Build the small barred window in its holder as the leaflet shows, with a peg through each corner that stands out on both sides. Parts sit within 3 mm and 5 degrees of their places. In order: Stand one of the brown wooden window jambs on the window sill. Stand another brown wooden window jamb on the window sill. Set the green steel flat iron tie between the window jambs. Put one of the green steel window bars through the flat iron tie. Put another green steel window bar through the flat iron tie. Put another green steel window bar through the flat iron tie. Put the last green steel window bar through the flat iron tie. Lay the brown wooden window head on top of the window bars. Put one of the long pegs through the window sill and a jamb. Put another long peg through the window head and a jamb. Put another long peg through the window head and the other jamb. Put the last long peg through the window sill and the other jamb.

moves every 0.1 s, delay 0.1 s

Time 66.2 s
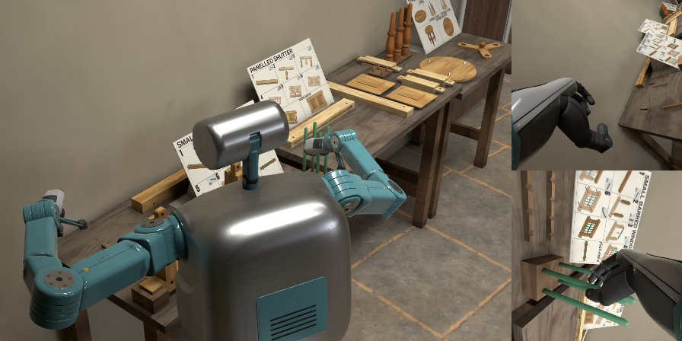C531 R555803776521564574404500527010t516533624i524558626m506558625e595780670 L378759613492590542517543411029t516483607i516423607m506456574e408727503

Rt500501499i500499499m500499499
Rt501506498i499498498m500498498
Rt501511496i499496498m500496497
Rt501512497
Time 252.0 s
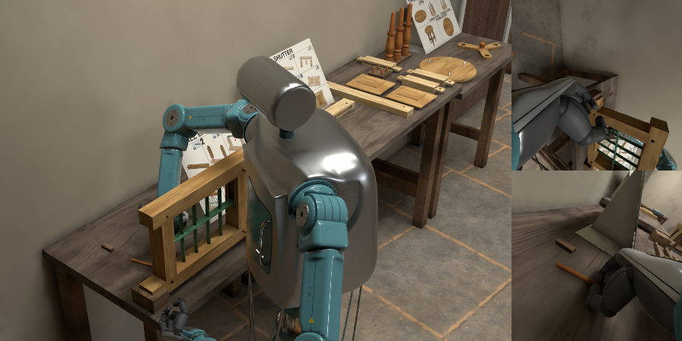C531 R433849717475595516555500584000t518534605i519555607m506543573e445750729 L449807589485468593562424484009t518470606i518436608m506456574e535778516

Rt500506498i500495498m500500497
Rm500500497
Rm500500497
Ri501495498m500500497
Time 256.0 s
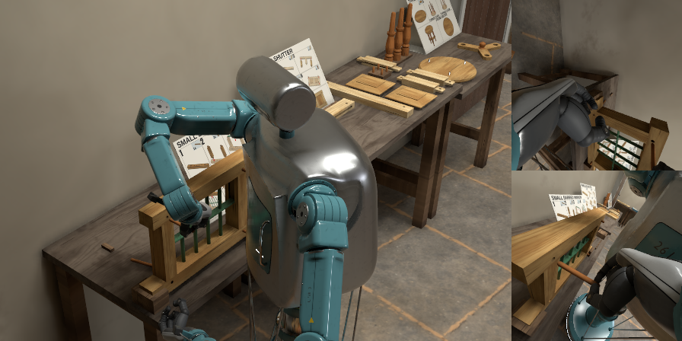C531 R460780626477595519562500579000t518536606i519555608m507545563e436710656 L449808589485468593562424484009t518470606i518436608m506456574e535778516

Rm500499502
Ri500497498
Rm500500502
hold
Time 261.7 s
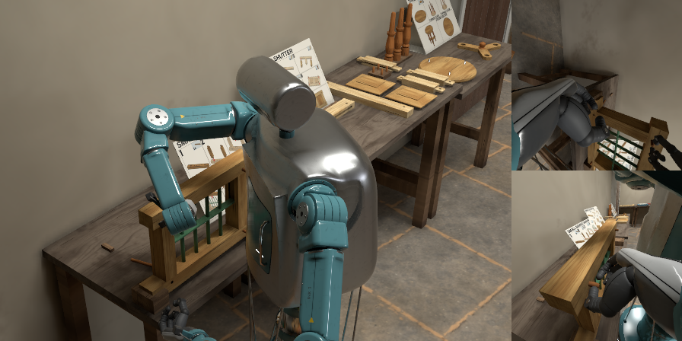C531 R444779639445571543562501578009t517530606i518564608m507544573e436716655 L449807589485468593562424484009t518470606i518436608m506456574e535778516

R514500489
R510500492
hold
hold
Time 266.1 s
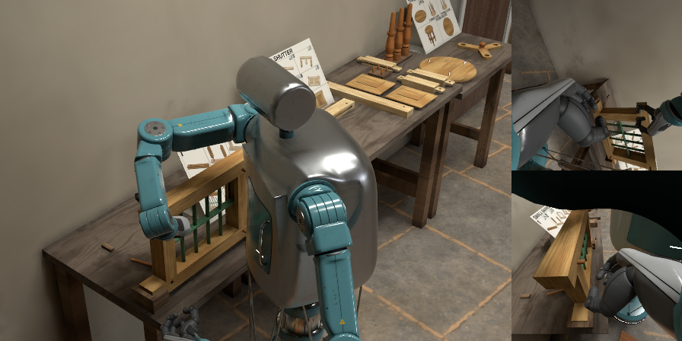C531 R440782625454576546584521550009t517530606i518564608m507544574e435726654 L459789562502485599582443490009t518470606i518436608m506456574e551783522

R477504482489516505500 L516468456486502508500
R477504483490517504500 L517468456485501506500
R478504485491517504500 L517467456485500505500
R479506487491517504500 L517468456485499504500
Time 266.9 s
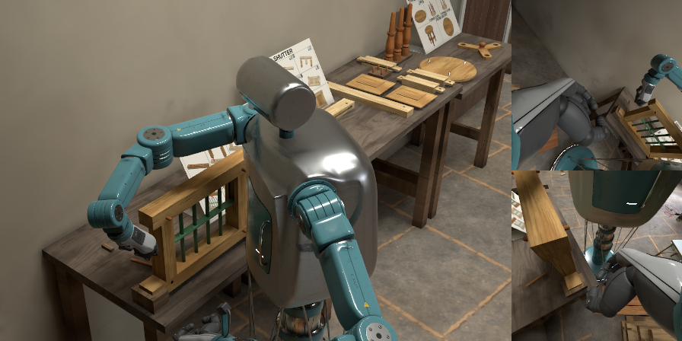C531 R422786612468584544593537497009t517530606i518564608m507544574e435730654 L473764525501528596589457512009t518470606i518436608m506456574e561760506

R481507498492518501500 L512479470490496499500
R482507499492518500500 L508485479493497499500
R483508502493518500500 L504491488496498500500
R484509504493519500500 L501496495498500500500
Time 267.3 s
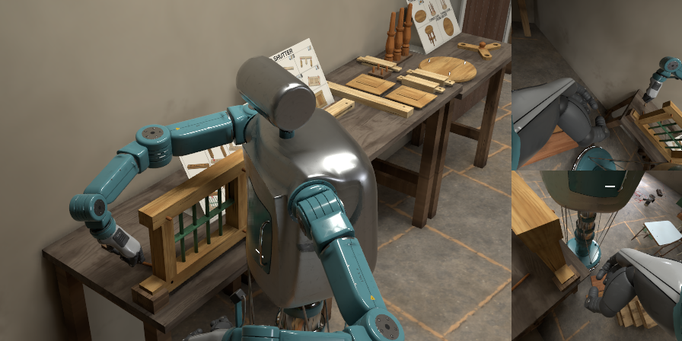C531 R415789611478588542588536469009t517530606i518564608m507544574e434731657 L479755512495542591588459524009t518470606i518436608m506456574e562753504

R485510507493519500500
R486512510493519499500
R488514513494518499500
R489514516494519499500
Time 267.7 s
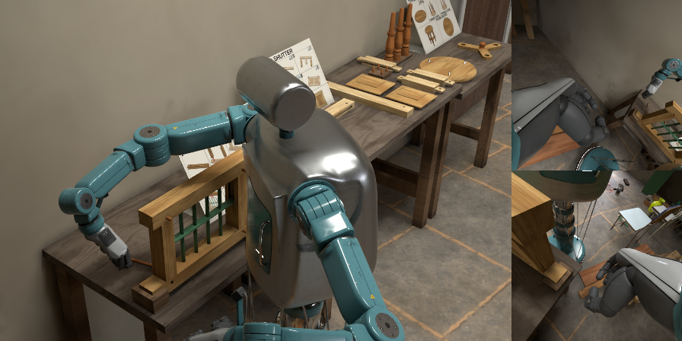C531 R409794613490592537576531443009t517530606i518564608m507544574e431735665 L479754511495544590588459524009t518470606i518436608m506456574e562752504

R492516521494519499500
R493519527494519499500
R496522532495519498500
R498523535495519497500
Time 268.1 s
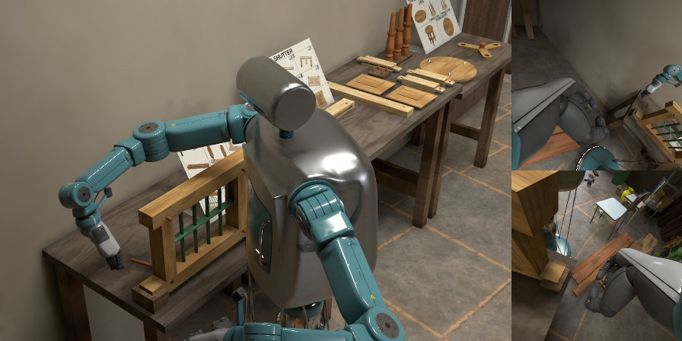C531 R406801621501595531557525422009t517530606i518564608m507544574e429740680 L479754511495543590588459524009t518470606i518436608m506456574e562752504

R499523537495519497500
R500524539495519497500e510511549
R500525539496519497500e513509546
R500525539496519497500e516511543
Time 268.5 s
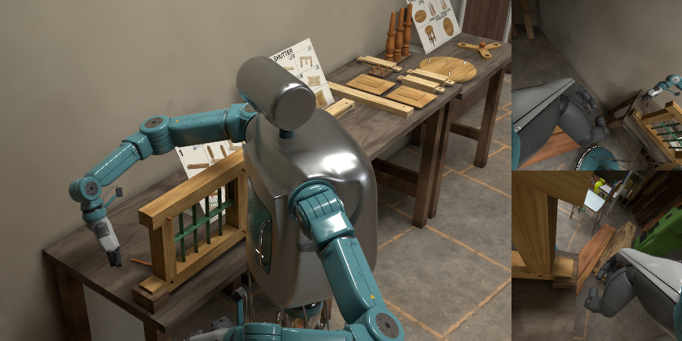C531 R406811636512597522534517408009t517530606i518564608m507544574e432745701 L479754511495543590588459524009t518470606i518436608m506456574e562752504

R500525539495519497500e518511541
R500525540495519498500
R500525540496519498500
R500524539496519497500
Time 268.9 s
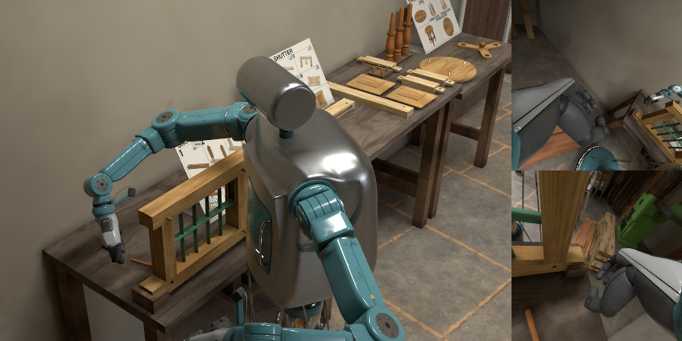C531 R406821652520597511508510401009t517530606i518564608m507544574e438750718 L479754511495543590588459524009t518470606i518436608m506456574e562752504

R500525539495520497500
R500525539495520498500
R500523538496518498500
R500520533497515498500
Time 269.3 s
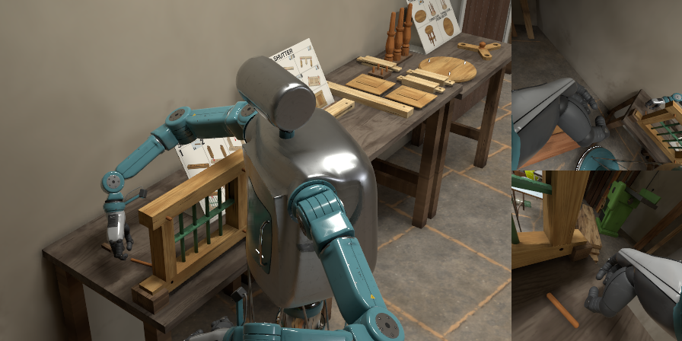C531 R406831668526597498480504402009t517530606i518564608m507544574e448754730 L479754511495543590588459524009t518470606i518436608m506456574e562752504

R500516525497512498500
R501512517498509499500
R500507510499505500500
R500503504
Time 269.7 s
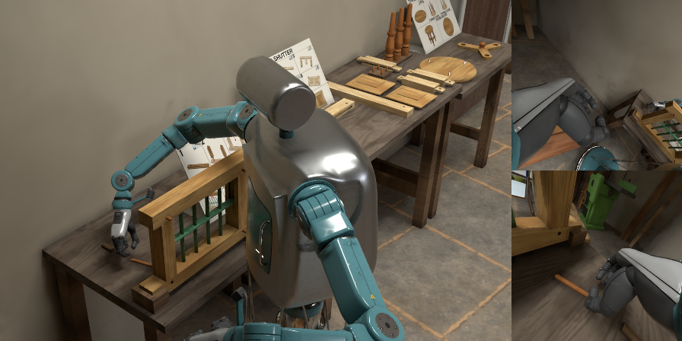C531 R406838679527596489462500407009t517530606i518564608m507544574e453756735 L479754511495543590588459524009t518470606i518436608m506456574e562752504

hold
R500500500500500500500
hold
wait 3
R501508499e497501496
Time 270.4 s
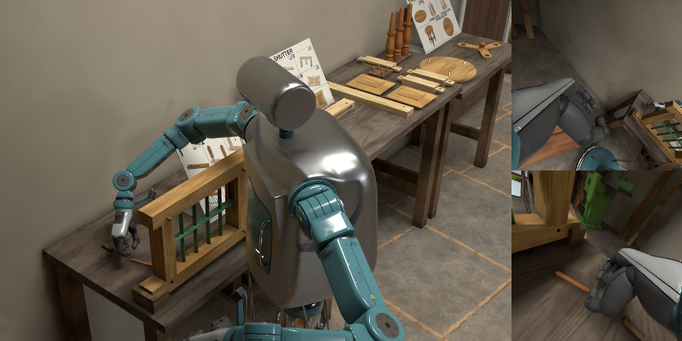C531 R406839680527596489461500408009t517530606i518564608m507544574e454756735 L479754511495543590588459524009t518470606i518436608m506456574e562752504

R502516499
R501519499
R501518500
R501515500
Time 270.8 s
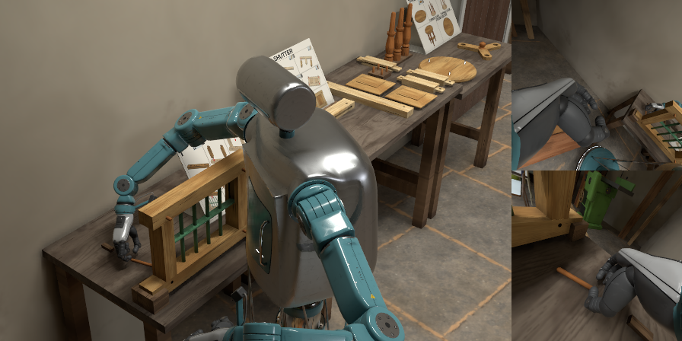C531 R406844680527596489461500408009t517530606i518564608m507544574e453758733 L479754511495543590588459524009t518470606i518436608m506456574e562752504

R501512500
R500507500
R500503500
L500500500
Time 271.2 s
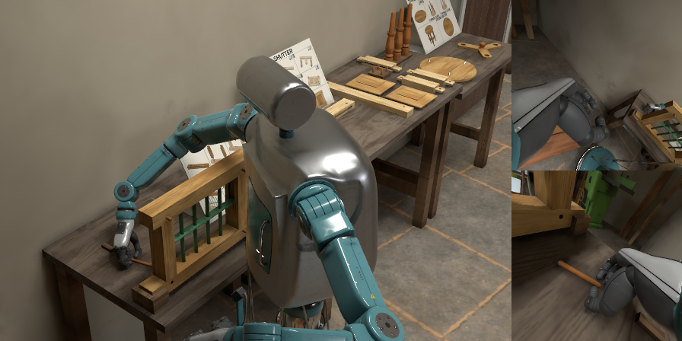C531 R406849679527596488461500408009t518530606i518564608m507544574e453762731 L479754511495543590588459524009t518470606i518436608m506456574e562752504

hold
hold
Rt500505500i501495500
hold
hold
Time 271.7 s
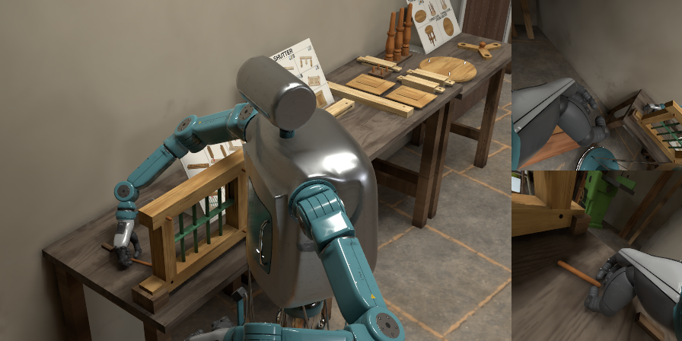C531 R406849679527596489461500408006t518532606i518562608m507544574e453762731 L479754511495543590588459524009t518470606i518436608m506456574e562752504

Ri500495501
hold
Rt499501501i500495501
Rt500498500i500500499
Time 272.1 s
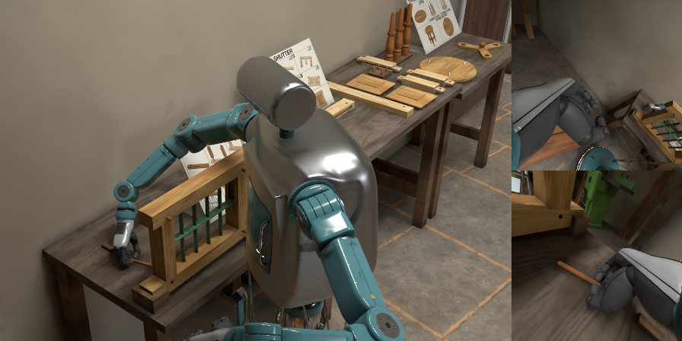C531 R406849679526596488461500408001t518535606i518557608m507544574e453762731 L479754510495543590588459524009t518470606i518436608m506456574e562752504

Rt500501499i500498498m500500499
Rt501504497i501496497m500500497
Rt501505498i501495498 L500500500
Rm500500497
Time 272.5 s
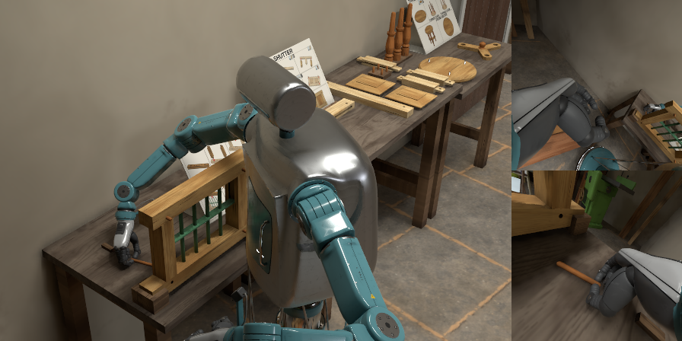C531 R406849679527596488461500408000t518535605i519556607m507544572e453762731 L479754511495543590588459524009t518470606i518436608m506456574e562752504

Rt500505498i501495498m500500497
Rm500500497
Rm500500497
Rm500500497
R501499500
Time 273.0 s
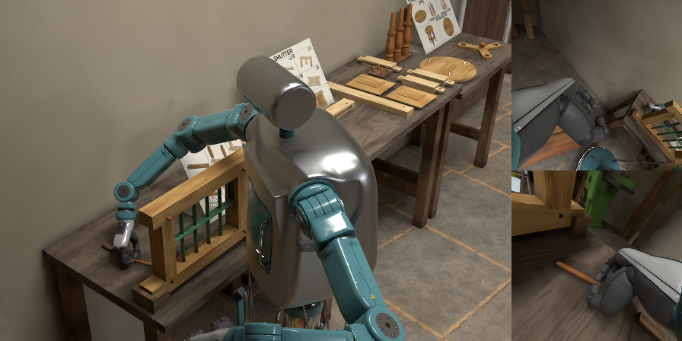C531 R406849679527596488461500408000t518536605i519555607m507544568e453762731 L479754511495543590588459524009t518470606i518436608m506456574e562752504

R500488499m500500497
R500476495500498501500t500504499i500496499m500500497
R499472486499492504500t500502500i500497500
R499475477499487506500i500498500m500501499
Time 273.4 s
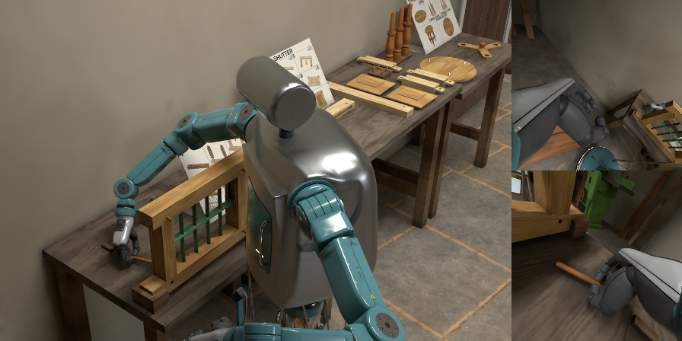C531 R406844679526596489462500408000t518536605i519555607m507544565e453759733 L479754511495543590588459524009t518470606i518436608m506456574e562752504

R498480471499484507500m500500501
R498483470499483508500t501503499i501497499
R499484469498482508500m500500502e487496487
R498484469498482508500
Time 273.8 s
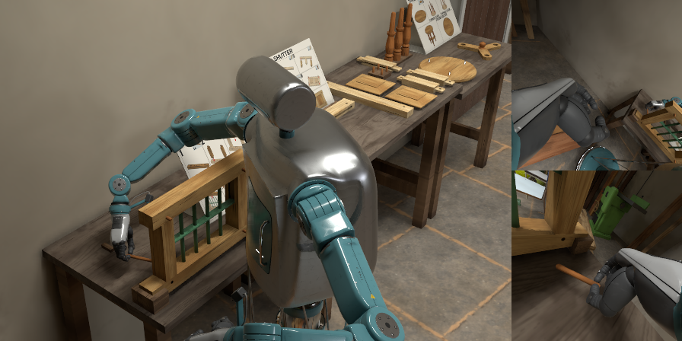C531 R406835668518598492483496402000t518535606i519555608m507544565e450756731 L479754511495543590588459524009t518470606i518436608m506456574e562752504

R498485469498482508500
R498485470499483509500
R499485470499483509500
R499484470499482508500
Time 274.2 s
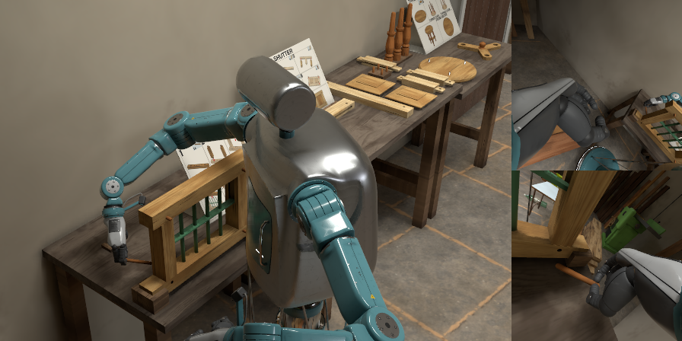C531 R405829655508599493509493401000t518535606i519555608m507545566e445755725 L479754511495543590588459524009t518470606i518436608m506456574e562752504

R499484470499482508500
R498485470498483508500
R498485470498483509500
R499485470499482509500e488494477
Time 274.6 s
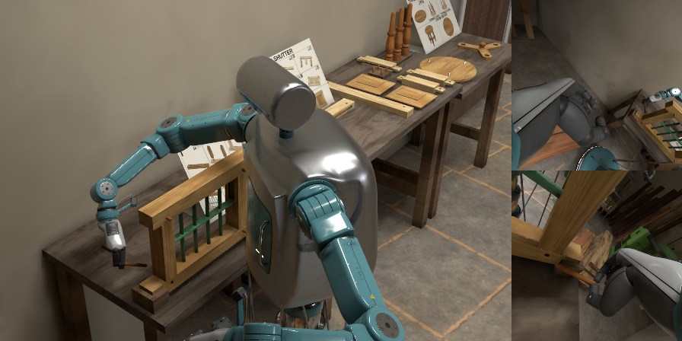C531 R404822643498600492535494406000t518535606i519555608m507545566e440755717 L479754511495544590588459524009t518470606i518436608m506456574e562752504

R499484471499482508500e488492476
R500484473499483508500
R501484475500483508500
R502482476500482508500
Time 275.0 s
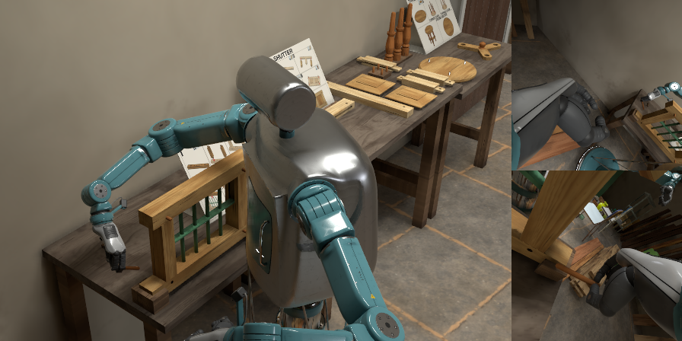C531 R403816631488599489558498418000t518535606i519555608m507545566e435752707 L479754511495544590588459524009t518470606i518436608m506456574e562752504

R502481478501482508500
R504481480501482508500
R505481482501482508500
R506480484502483508500
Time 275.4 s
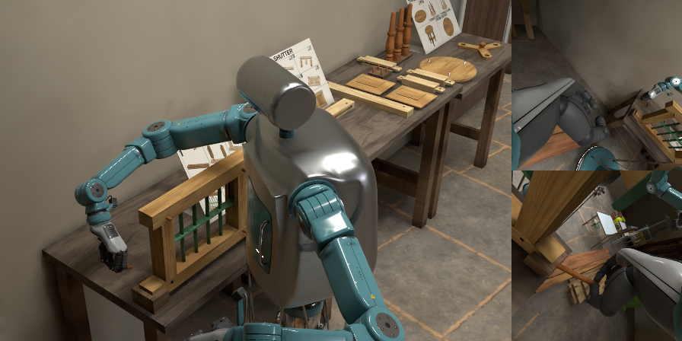C531 R404808621480597485577506436000t518535606i519555608m507545566e432749699 L479754511495543590588459524009t518470606i518436608m506456574e562752504

R507479485502483508500
R507478487502482508500e494483485
R508478489503482507500
R509478490504482507500
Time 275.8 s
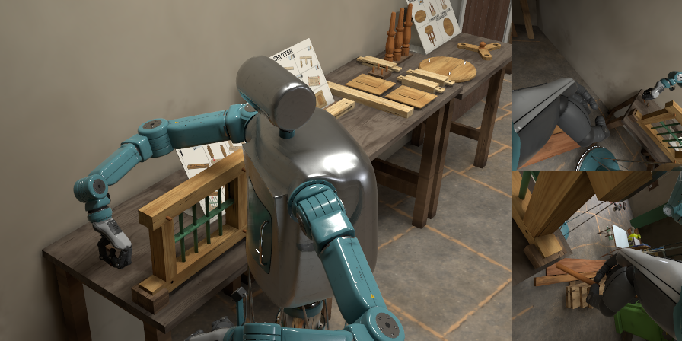C531 R406800615473594481589517458000t518535606i519555608m507545566e430743692 L479754511495543590588459524009t518470606i518436608m506456574e562752504

R510478491504483508500
R510478491503483508500
R509479492503482507500
R509480493504482507500
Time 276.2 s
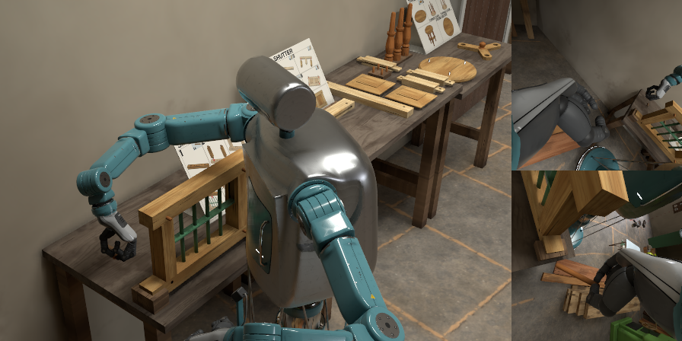C531 R410790611467592478594530482000t518535606i519555608m507545566e429737687 L479754511495543590588459524009t518470606i518436608m506456574e562752504

R509481494504483507500
R509482494504483508500
R508483495505483508500e500483488
R508485495505482507500e500483486
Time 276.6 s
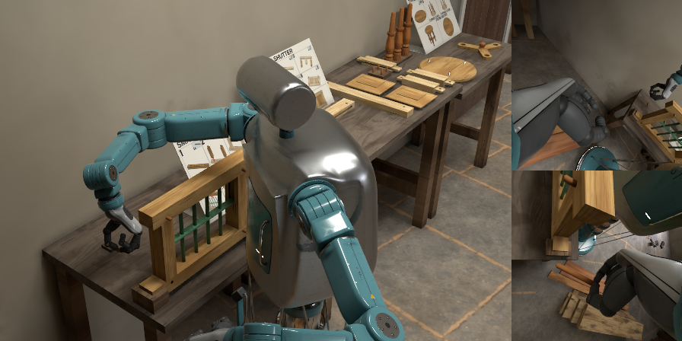C531 R413782608463589474591540508000t518535606i519555608m507545566e428731682 L479754511495543590588459524009t518470606i518436608m506456574e562752504

R508485495505482507500
R508486496505483507500
R508487497505483507500
R507488497505483507500
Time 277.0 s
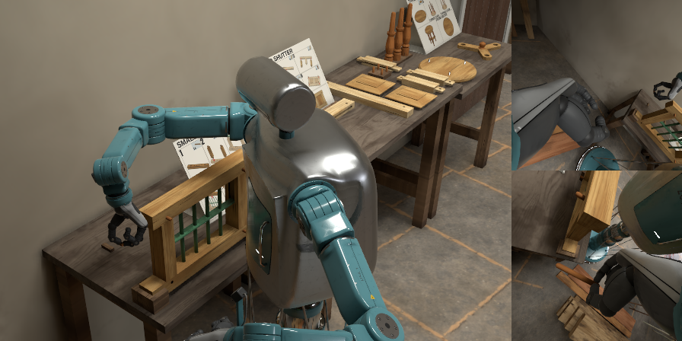C531 R417776606461587471581548533000t518535606i519555608m507545566e429725677 L479754511495543590588459524009t518470606i518436608m506456574e562753504

R507488497505483507500
R507489498505482507500
R507489498505482507500
R507490498506483507500
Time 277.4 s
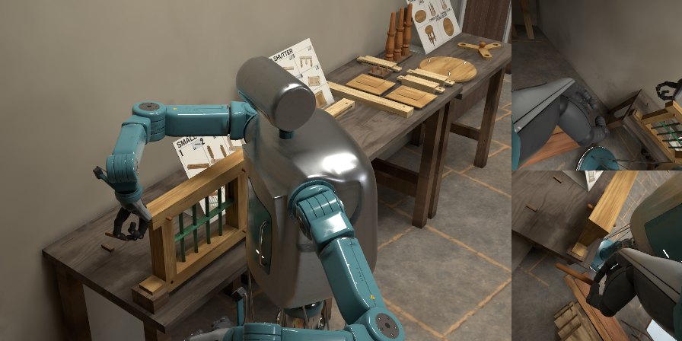C531 R420771605460585467565552556000t518535606i519555608m507545566e429721673 L479754511495543590588459524009t518470606i518436608m506456574e562753504

R507489498506483507500e504485491
R507490498505483507500
R507489498505483507500
R507491498505484506500e504484495
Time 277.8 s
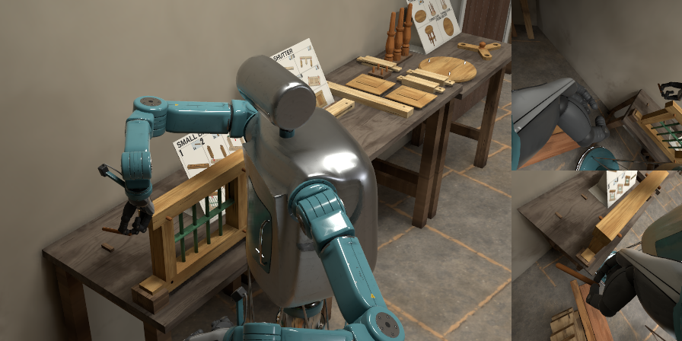C531 R423766604460584463543553573000t518535606i519555608m507545566e431715671 L479754511495543590588459524009t518470606i518436608m506456574e562752504

R505492498504487505500e505479496
R504494499503490504500
R503495500502493503500
R502497500502496502500
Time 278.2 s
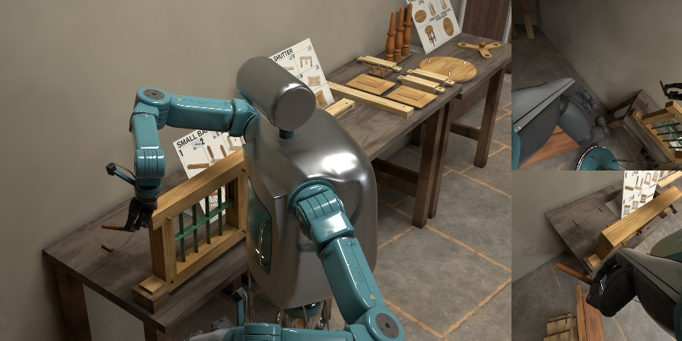C531 R425763603461583460524551583000t518535606i519555608m507545566e432709669 L479754510495543590588459524009t518470606i518436608m506456574e562752504

R501498500501498501500
hold
R499500500
hold
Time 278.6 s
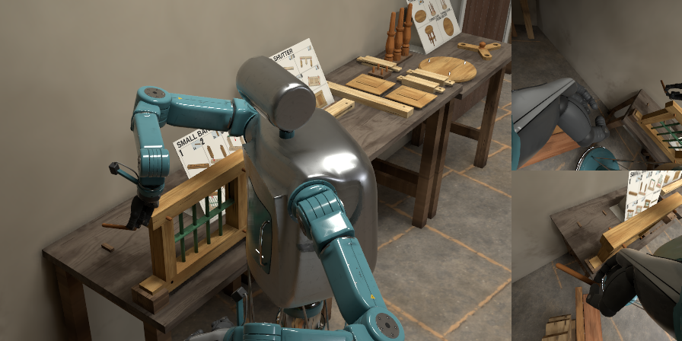C531 R426762603461583460519550585000t518535606i519555608m507545566e433708668 L479754511495543590588459524009t518470606i518436608m506456574e562752504

hold
B498502496
B492507485
B484515470
